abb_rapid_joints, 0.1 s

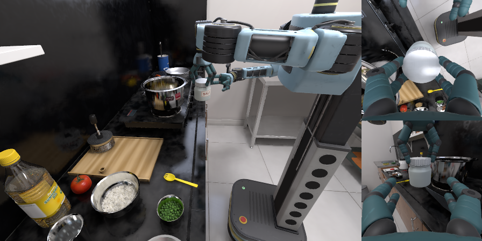R joints -26 40 -2 122 126 -40 -3, 399 -126 208, 48 88 0, 88 -48 0, 98, tips 18 -57 131, 19 57 131, -19 58 131, -19 -57 131. L joints 95 13 -89 89 -85 92 -122, 449 -18 259, 0 0 -100, -96 29 0, 61, tips 21 37 131, 19 -40 131, -19 -36 131, -19 34 131. Torso joints 796. Base. Camera 291 756 535, 29 -79 -54, -95 -31 -5
T_ROB_R: MoveAbsJ [-26.1,40.3,-2.0,121.6,126.3,-40.4,-2.8], vmax, fine, tool0;
T_ROB_R: g_MoveTo 97.8;
T_ROB_R: Set_thumb [18.3,-57.1,130.8];
T_ROB_R: Set_index [18.6,56.9,131.0];
T_ROB_R: Set_middle [-18.6,57.5,130.8];
T_ROB_R: Set_ring [-18.6,-57.1,131.2];
T_ROB_L: MoveAbsJ [94.9,13.4,-89.3,88.6,-85.4,91.7,-121.8], vmax, fine, tool0;
T_ROB_L: g_MoveTo 61.0;
T_ROB_L: Set_thumb [20.5,37.3,130.7];
T_ROB_L: Set_index [18.6,-39.9,131.0];
T_ROB_L: Set_middle [-18.6,-35.9,130.8];
T_ROB_L: Set_ring [-18.6,34.2,130.8];
Set_torso [795.8];
Set_base [0.0,0.0,0.0];

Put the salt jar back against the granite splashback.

T_ROB_R: MoveAbsJ [-30.0,40.0,2.8,121.5,128.9,-44.3,-4.8], vmax, fine, tool0;
T_ROB_R: g_MoveTo 98.1;
T_ROB_R: Set_index [18.6,57.3,130.6];
T_ROB_R: Set_middle [-18.6,58.2,131.1];
T_ROB_R: Set_ring [-18.6,-57.7,130.9];
T_ROB_L: MoveAbsJ [94.7,23.7,-89.5,95.1,-85.7,91.8,-119.2], vmax, fine, tool0;
T_ROB_L: g_MoveTo 45.7;
T_ROB_L: Set_thumb [18.6,9.7,124.0];
T_ROB_L: Set_index [27.6,3.2,117.0];
T_ROB_L: Set_middle [-9.6,3.1,116.8];
T_ROB_L: Set_ring [-9.6,-3.8,116.3];
